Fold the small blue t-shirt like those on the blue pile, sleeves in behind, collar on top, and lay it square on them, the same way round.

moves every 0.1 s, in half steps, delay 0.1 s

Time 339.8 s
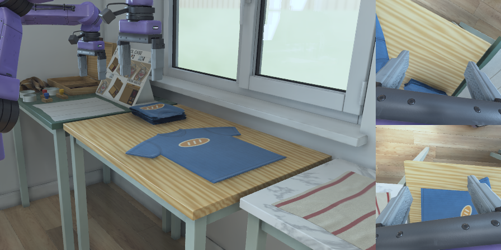C518 R475543468500600500420500560094e393496485 L416564581500600500420500559094e335515561

hold
R500494500 L500496500
R500484500e500484500 L500484500e500484500
R500466500e500466500 L500466500e500466500
R500448500e500450500 L500448500e500450500
R498436500e500446496 L498436500e500446498
R498438500e500446496 L498440500e500448498
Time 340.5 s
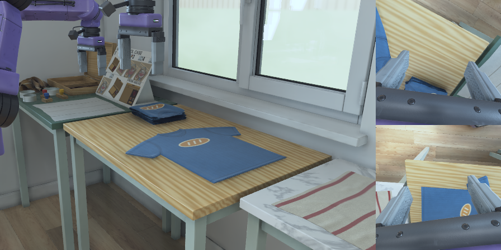C518 R475538468500600500420500560094e393491485 L416559582500600500420500560094e335511560

R500444500e500448498 L500444500e500450498
R500450500e500450500 L500448500e500450500
R500450500e500450500 L500450500e500450500
R500452500e500450500 L500452500e500450500
R498454500e500450502 L500454500e500450500
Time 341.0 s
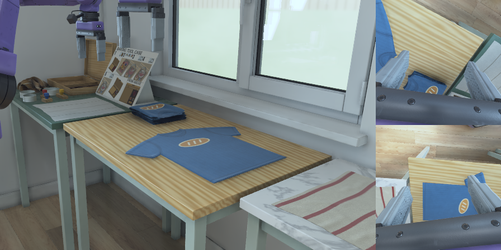C518 R475525468500600500420500560094e393480485 L416546581500600500420500560094e335499560

R500462500e499452506 L500462500e498450502
R500476500e499466506 L500476500e498464504
hold
hold
hold
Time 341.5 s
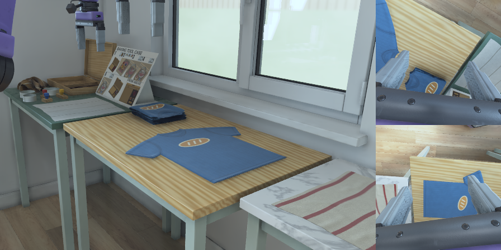C518 R475518468500600500420500560094e393471486 L416539581500600500420500560094e335490561

hold
hold
B500500499
B501500492
B503500482
B505500470
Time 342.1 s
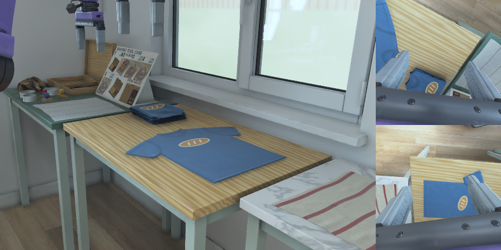C518 R475518468500600500420500560094e393471485 L417539581500600500420500560094e336490561

R502502496 B507500460
L504500496 B509500450
B510499441
B511499433
R498500498 B512499427
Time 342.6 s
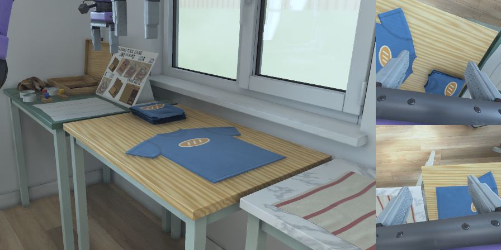C518 R474518449500600500430500571094e396471478 L434539570500600500430500571094e350491561

B514499423
L500500498 B514499418
B514499416
R500500498 B514499414
B515499415
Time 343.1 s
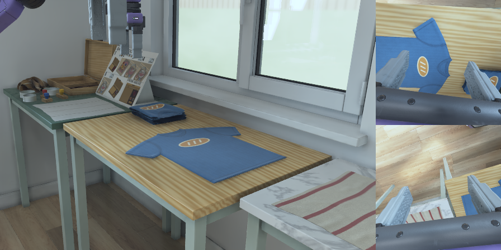C518 R465518414500600500452500588094e398471465 L460539542500600500452500588094e377491557

B515499417
B514499421
B512499425
B511499431
B510499439
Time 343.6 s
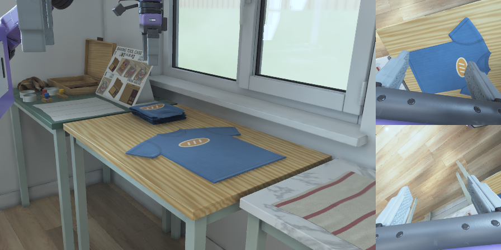C518 R446518383500600500479500598094e396471450 L478540506500600500479500598094e403491545

R498498502 B509499448
R502498504 L500500504 B508499457
B506500467
B504500478
B502500489
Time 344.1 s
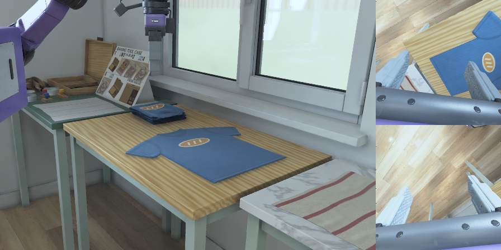C518 R430518367500600500497500600094e393471442 L483539483500600500497500600094e416491534

R500498502 L500498504 B504500502
B513500517
B525501534
R512502505 L510504505 B538501550
L511506507 B547502563
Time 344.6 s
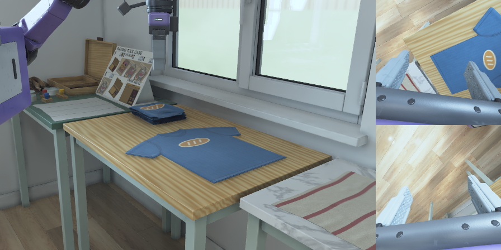C518 R437517368501600500495500600094e400471443 L487538486501600500495500600094e421490536

R511502507 L507504507 B554503571
B557504577
R499496506 B558504577
L498500504 B556504574
L498500502 B552504567
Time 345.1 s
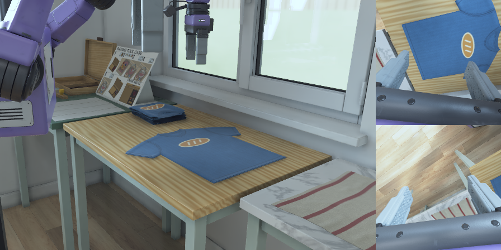C518 R492518398500600500470500596094e436471461 L511539524500600500470500596094e433490556

B544503557
R494498497 B534502543
L494496495 B522501527
R489498491 L493494491 B510501512
R491498489
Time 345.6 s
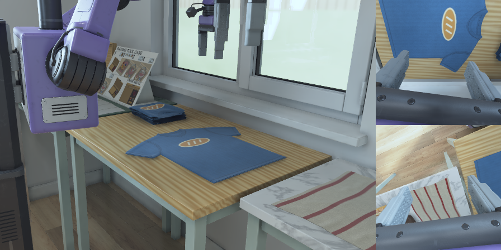C518 R527518430500600499453500588094e460471480 L522540557500600500453500588094e439490573

hold
hold
hold
L504502504
hold
